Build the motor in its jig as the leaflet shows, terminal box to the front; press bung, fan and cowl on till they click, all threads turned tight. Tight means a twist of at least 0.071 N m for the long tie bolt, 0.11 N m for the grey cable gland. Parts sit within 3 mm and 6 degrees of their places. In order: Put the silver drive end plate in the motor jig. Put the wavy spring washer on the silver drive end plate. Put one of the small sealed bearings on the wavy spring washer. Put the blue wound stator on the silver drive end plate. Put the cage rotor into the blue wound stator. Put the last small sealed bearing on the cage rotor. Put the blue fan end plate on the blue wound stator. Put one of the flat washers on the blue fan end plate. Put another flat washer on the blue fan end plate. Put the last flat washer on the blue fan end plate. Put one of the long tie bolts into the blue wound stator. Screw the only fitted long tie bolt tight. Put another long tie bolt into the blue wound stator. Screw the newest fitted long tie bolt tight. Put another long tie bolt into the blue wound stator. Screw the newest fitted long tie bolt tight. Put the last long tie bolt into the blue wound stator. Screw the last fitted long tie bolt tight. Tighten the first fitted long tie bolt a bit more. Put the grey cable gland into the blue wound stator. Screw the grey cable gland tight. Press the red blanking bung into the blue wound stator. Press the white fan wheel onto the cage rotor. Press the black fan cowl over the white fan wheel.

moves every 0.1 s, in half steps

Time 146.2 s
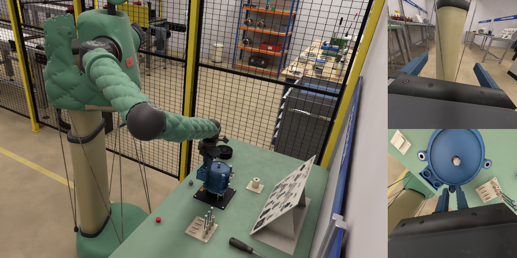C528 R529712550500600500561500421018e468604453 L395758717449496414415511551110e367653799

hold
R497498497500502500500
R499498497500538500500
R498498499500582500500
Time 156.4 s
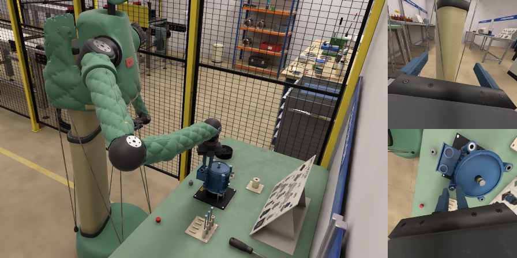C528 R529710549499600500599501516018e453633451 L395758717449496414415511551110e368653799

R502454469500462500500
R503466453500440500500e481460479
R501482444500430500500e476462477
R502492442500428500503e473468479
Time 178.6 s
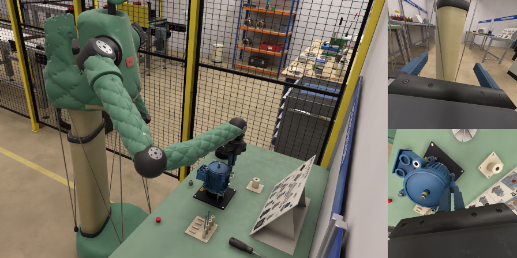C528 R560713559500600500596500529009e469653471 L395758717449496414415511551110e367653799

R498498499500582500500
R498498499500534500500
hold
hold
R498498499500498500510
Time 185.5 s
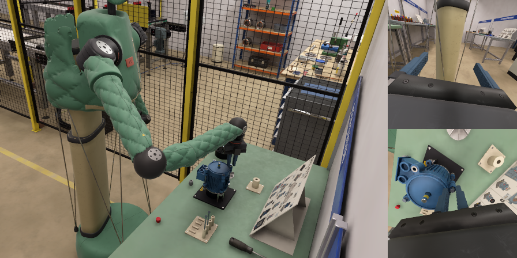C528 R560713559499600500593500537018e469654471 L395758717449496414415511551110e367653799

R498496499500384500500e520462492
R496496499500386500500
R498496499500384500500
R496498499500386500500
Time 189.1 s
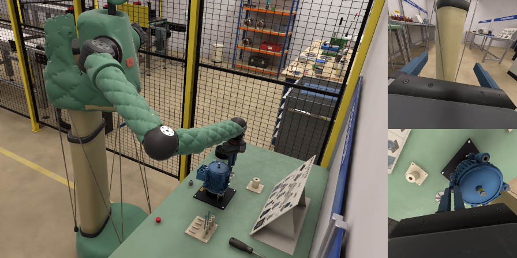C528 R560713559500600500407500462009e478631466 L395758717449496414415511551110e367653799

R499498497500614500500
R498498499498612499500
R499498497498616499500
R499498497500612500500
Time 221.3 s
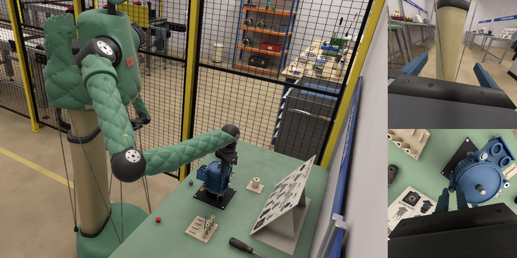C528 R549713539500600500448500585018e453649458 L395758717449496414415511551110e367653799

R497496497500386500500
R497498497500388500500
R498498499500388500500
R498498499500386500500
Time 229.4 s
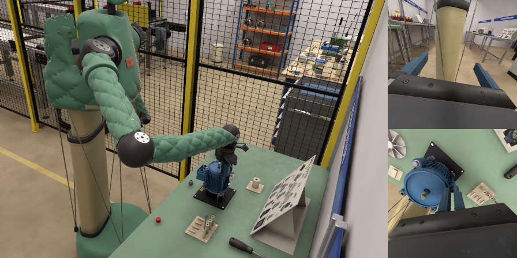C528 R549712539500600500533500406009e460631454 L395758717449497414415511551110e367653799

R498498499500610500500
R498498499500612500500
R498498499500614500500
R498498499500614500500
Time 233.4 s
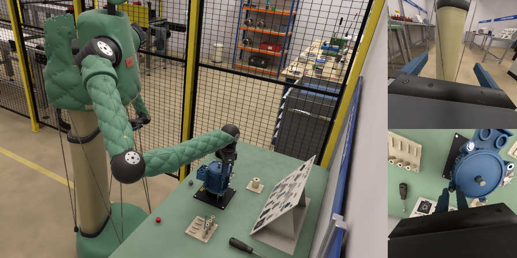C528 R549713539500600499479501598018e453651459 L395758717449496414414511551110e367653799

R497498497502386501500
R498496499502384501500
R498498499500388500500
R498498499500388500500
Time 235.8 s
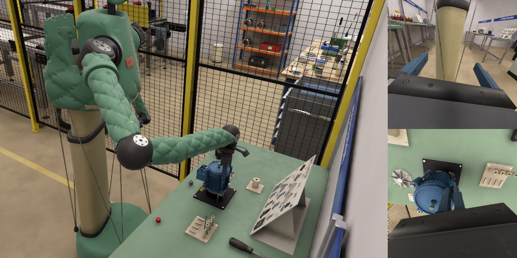C528 R549713539500600500476500403009e459634454 L395758717449496414415511551110e367653799

R498498499500614500500
R498498499500614500500
R498498499501612498500
R498498499501612498500
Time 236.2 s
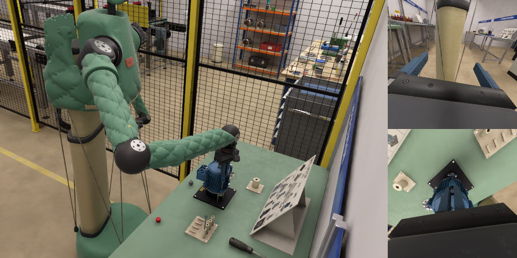C528 R549713539500600500412500452009e457639455 L395758717449497414415511551110e367653799

R498498499500614500500
R498498499500614500500
R498498499500612500500e498520508
R498498499501612498500
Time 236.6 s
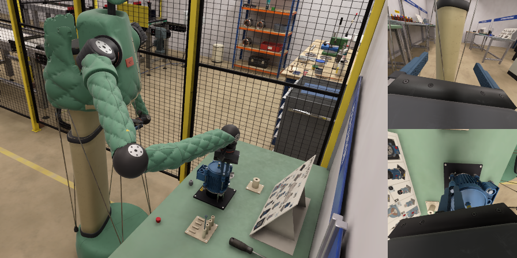C528 R549713539500600500405500532009e455643457 L395758717449497414414511551110e367653799

R498498499501612498500
R498498499500612500500
R498498499500612500500
R498498499500612500500
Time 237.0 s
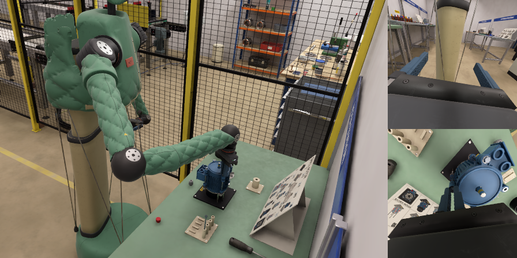C528 R549713539500600500460500592009e453649458 L395758717449496414414511551110e367653799

R498498499498610499500
R498498499498610499500
R498498499500610500500
R498498499500590500500
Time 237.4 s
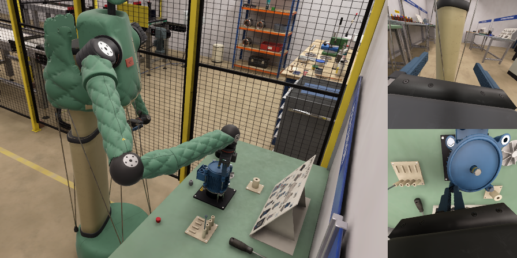C528 R549713539499600500538500592009e451655461 L395758717449496414415511551110e367653799

R498498499500568500500
R498498499500560500500
R498498499500556500500
R498498499498556499500
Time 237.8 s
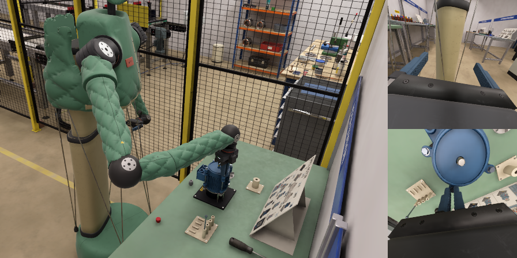C528 R549713539499600500576500565009e449659462 L395758717449496414415511551110e367653799

R498498499498556499500
R498498499500556500500
R498498499503552499500e498512508
R498498499501534498500
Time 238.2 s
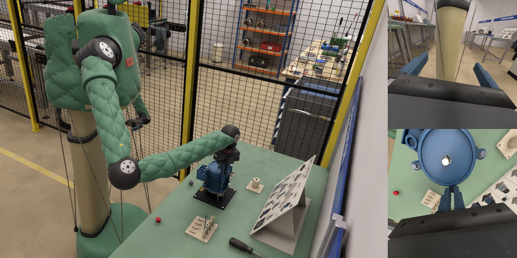C528 R549713539499600500595500531009e448662464 L395758717449496414415511551110e368653799

hold
hold
hold
R498498499500500500510
R498498499500500500509
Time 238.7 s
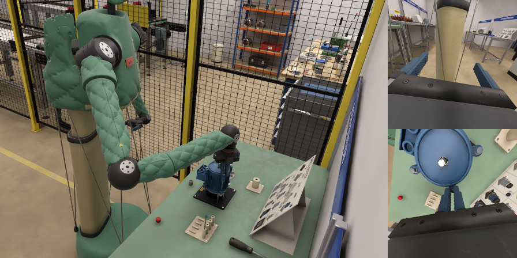C528 R549713539500600500597500526009e448663464 L395758717449496414415511551110e368653799

hold
hold
hold
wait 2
R496472492500492500500
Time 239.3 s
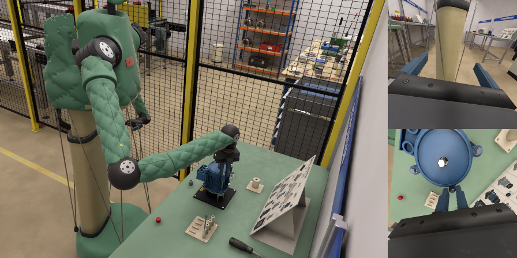C528 R549713539500600500597500526018e448663464 L395758717449496414415511551110e367653799

R493452483500482500500
R485452463500460500500
R476468446502438501503
R473484434502428501500
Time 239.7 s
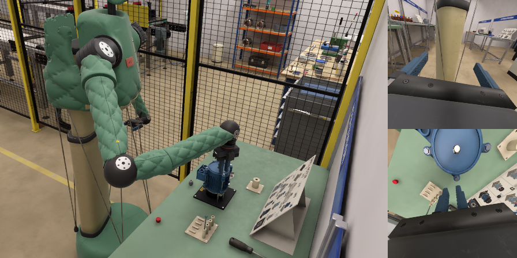C528 R547705532500600500586500551018e445655458 L395758717449496414415511551110e368653799

R473496434500426500500
R475502435500426500500
R475506435500426500500
R475510435500426500500
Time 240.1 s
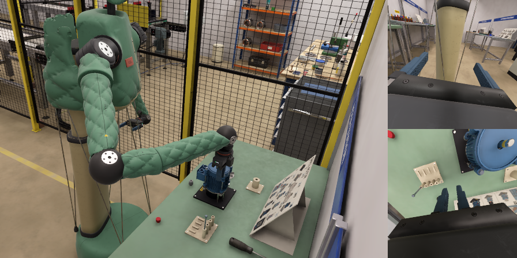C528 R542705518500600500547500588021e436645450 L395758717449497414414511551110e367653799

R474512437500426500500
R475512435500424500500
R474512439500426500500
R472514436500426500500
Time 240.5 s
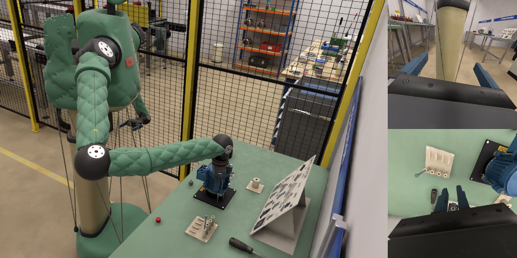C528 R537708505500600499494501600021e428638444 L395758717449497414414511551110e368653799

R473516434500426500500
R475516435500426500500
R475516439500426500500
R474518439500426500500
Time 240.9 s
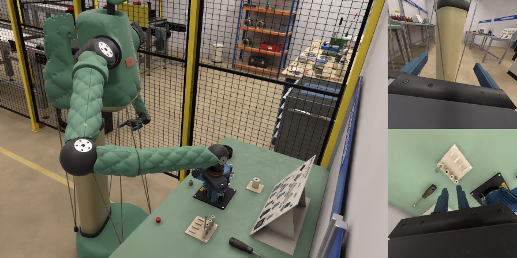C528 R531712491500600499443500582021e420631440 L395758717449497414414511551110e368653799

R475520439500430500500
R481520450500442500500
R486518466500458500500
R491510482500476500500
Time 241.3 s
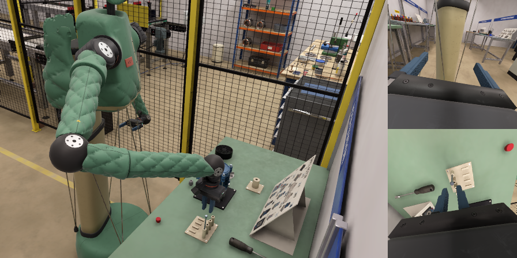C528 R528717481500600500414500551021e414627438 L395758717449497414414511551110e368653799

hold
hold
hold
hold
R499496504
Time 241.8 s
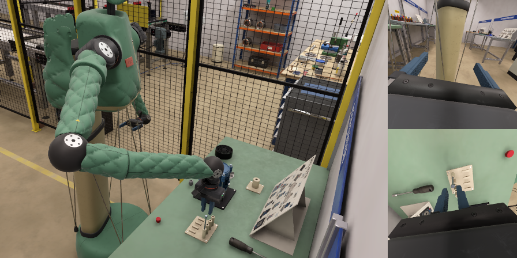C528 R527717480500600500412500548021e414626438 L395758717449497414415511551110e368653799

hold
R499496504
hold
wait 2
R497514501
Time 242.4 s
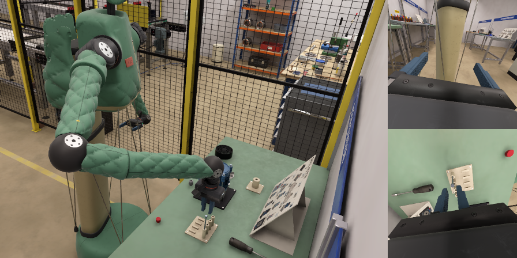C528 R527717480500600500412500548021e414627438 L395758717449497414415511551110e368653799

R497530503
R497536503
R497526501
R498512499
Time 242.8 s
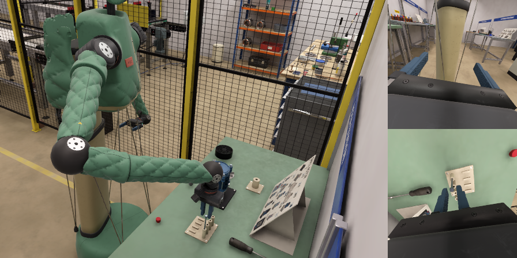C528 R527724481500600500412500548021e415629439 L395758717449497414414511551110e368653799

R498502499500500500479
hold
hold
hold
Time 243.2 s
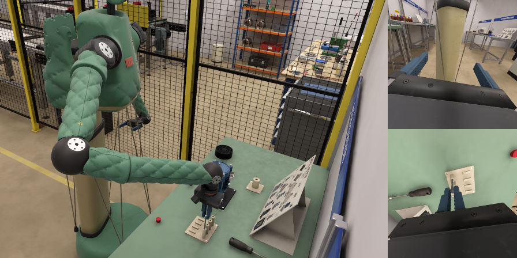C528 R527725481500600500412500548009e415630439 L395758717449497414415511551110e368653799

hold
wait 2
R497472501
R497446501
R500422500
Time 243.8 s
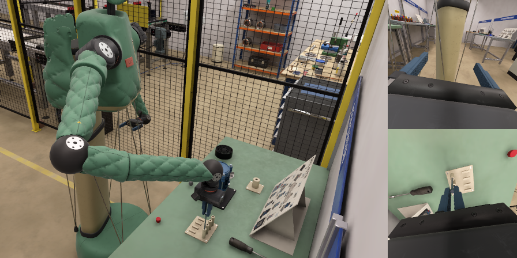C528 R527720480500600500412500548009e414627439 L395758717449497414415511551110e368653799

R499414504500498500500
R499412508500494500500
R500412519500484500500e502468492
R506424546500460500500e519488500
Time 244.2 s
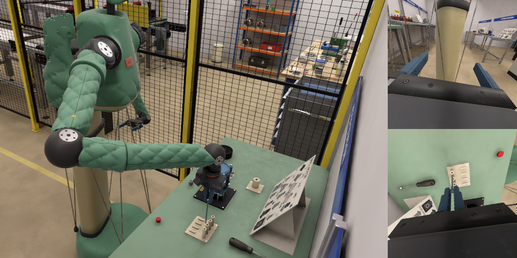C528 R527702482500600500410500543009e413621437 L395758717449497414414511551110e368653799

R512438573500438500500e534504505
R511452588500428500500
R513454588500426500500
R511458590500424500500
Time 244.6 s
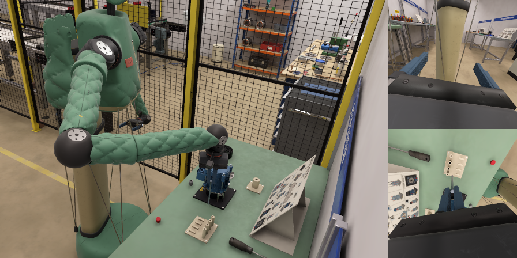C528 R530691499501600500400501495009e420622438 L395758717449497414415511551110e368653799

R511462588501424503500
R511462588501424503500
R511462588500424500500
R513462588501424498500
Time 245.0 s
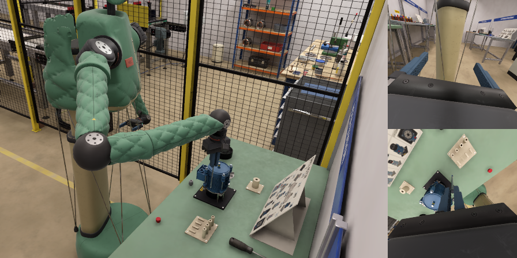C528 R533683517500600500418500443009e432627442 L395758717449497414415511551110e368653799

R511464588500424500500
R511464588500424500500
R511466588500424500500
R513468588502424501500
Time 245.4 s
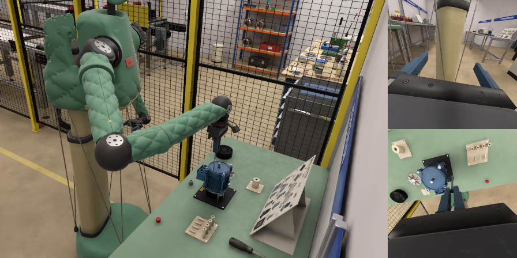C528 R536676536500600500460500408009e446630447 L395758717449497414415511551110e368653799

R511470588502424501500
R510476585500426500500
R512478586500424500500
R512486586500424500500
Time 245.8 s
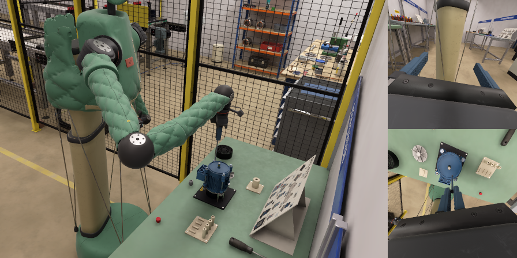C528 R539672554500600500515500401009e462632456 L395758717449496414415511551110e368653799

R511494583500426500500
R509512576500432500500
R508528566503440499500
R505538542503460499500
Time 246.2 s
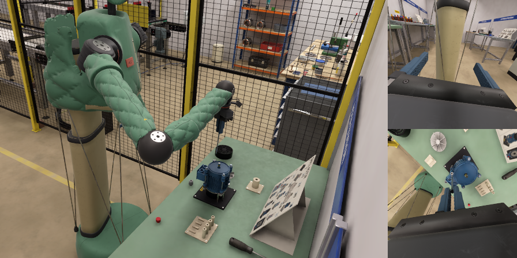C528 R542674571500600500561500421009e475635465 L395758717449496414415511551110e368653799

R498536518500482500500
R497520503
hold
R499498497501500498500
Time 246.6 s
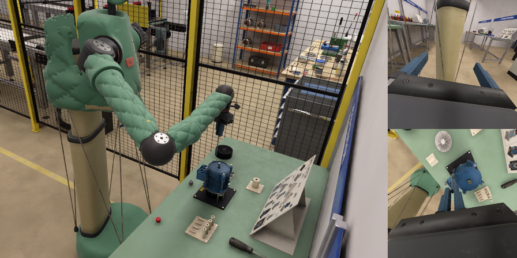C528 R542679573500600500567500426009e476637467 L395758717449497414415511551110e367653799

hold
hold
hold
hold
R496498494
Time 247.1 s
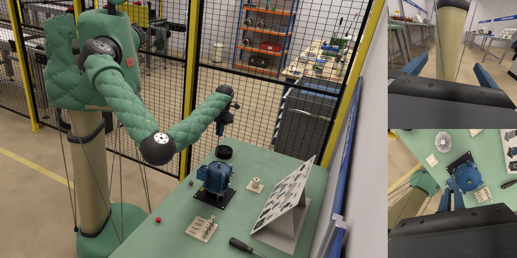C528 R542679574500600500567500426009e476637467 L395758717449496414414511551110e367653799

hold
hold
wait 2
R499496497
hold
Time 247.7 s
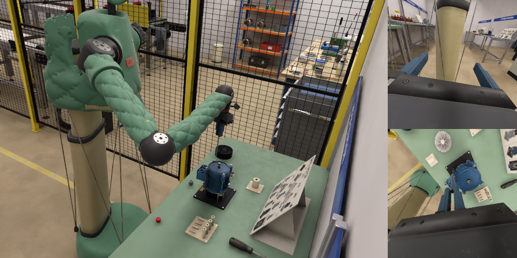C528 R542679573500600500567500426009e476637466 L395758717449496414415511551110e367653799

hold
hold
R494502492
R490508484
R490508480
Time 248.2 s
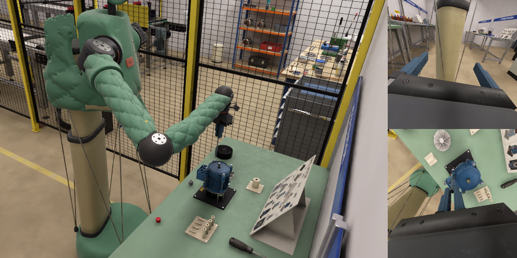C528 R541681571500600500567500426009e474637465 L395758717449496414415511551110e367653799

R489506482
R494508487
R495510496
R498512499
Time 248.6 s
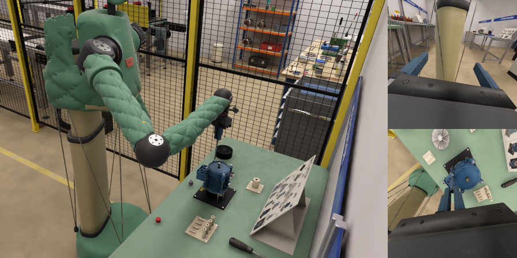C528 R540683569500600500567500426009e472637464 L395758717449496414414511551110e367653799

R498512499
hold
R497500497
hold
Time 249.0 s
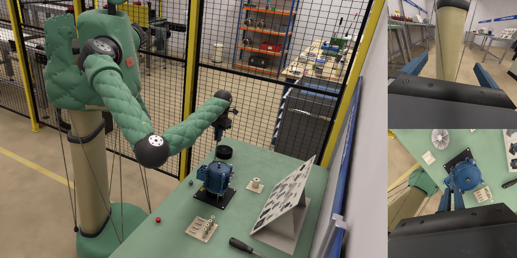C528 R540684569500600500567500426009e472638464 L395758717449496414415511551110e367653799

hold
R496514499
R496528501
R496538501
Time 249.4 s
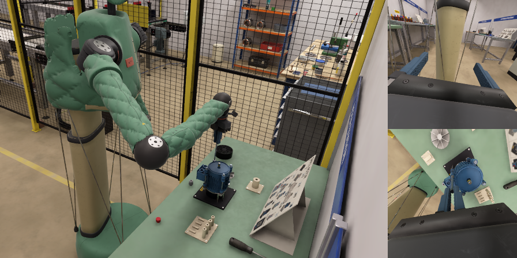C528 R540689570500600500567500426009e471639464 L395758717449496414415511551110e367653799

R496538499
R497546497
R497552497501498498500
R498554499
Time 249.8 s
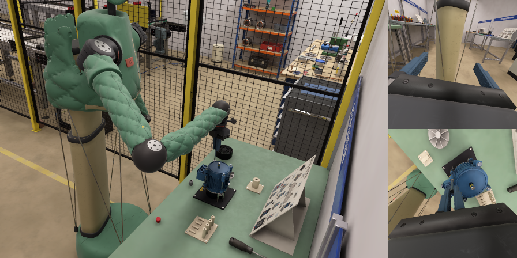C528 R540699569501600500568500426009e469643465 L395758717449496414415511551110e367653799

R496552499
R497552497
R499548497
R498538499
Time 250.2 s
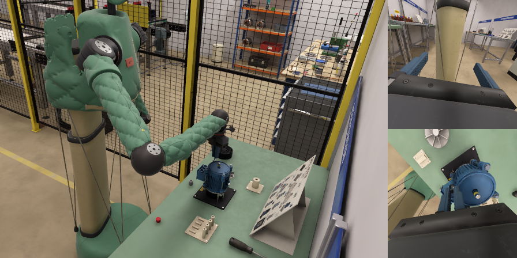C528 R540710570501600500568500426009e468647466 L395758717449496414414511551110e367653799

R496526499
R497512497
hold
hold
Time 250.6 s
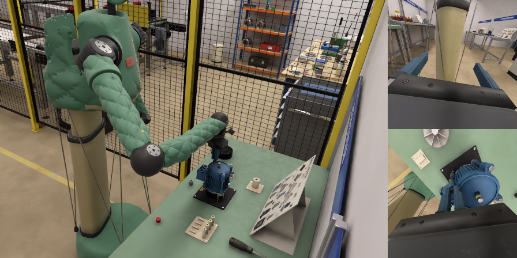C528 R540712570501600500568500426009e467648466 L395758717449496414415511551110e367653799

R499500497500550500500
R499500497500598500500
R499500497500620500500
R498500499500618500500
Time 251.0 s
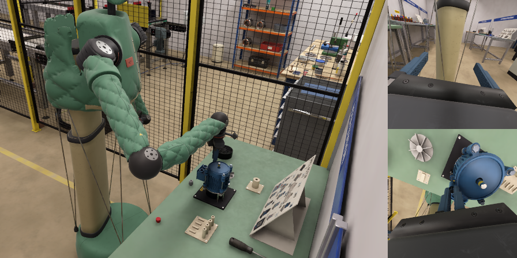C528 R540712570500600500508500400009e465653468 L395758717449496414415511551110e367653799

R498500499501622498500
R498500499501620498500
R498500499500622500500e482550524
R498500499500622500500
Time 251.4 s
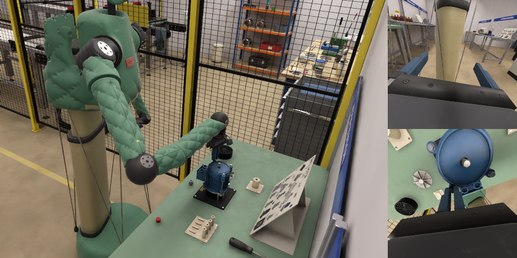C528 R540713569500600499428499430009e462662471 L395758717449496414414511551110e367653799

R498500499501618498500
R498500499501618498500
R498500499500622500500e479556531
R498500499500622500500
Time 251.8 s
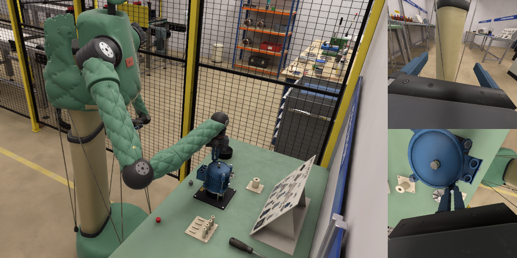C528 R540713569499600499400499509009e457671476 L395758717449496414415511551110e367653799

R498500499501620498500
R498500499501620498500e474558542
R498500499500620500500
R498500499500620500500e472564554
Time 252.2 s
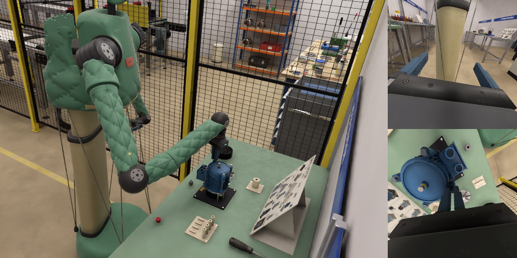C528 R540713569499600499442500581009e452683484 L395758717449496414414511551110e367653799

R498500499501620498500
R498500499501622498500
R498500499501624498500e470568572
R498500499500620500500
